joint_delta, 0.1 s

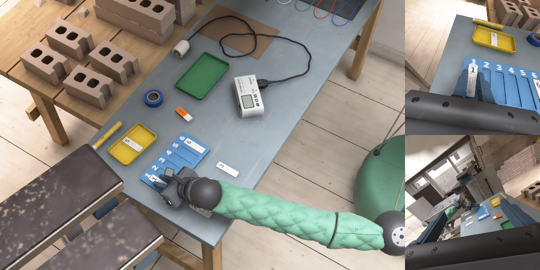R joints -7 82 20 133 62 -21 -133, 671 -386 317, 86 51 -7, 47 -83 -30, 110. L joints 68 16 -58 59 -97 48 -31, 1094 -43 28, 44 -70 -56, -84 -54 0, 19. Torso joints 547. Camera 1200 737 1424, -17 -53 -83, -94 34 -3

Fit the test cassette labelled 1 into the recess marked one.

L498500500499500498498481
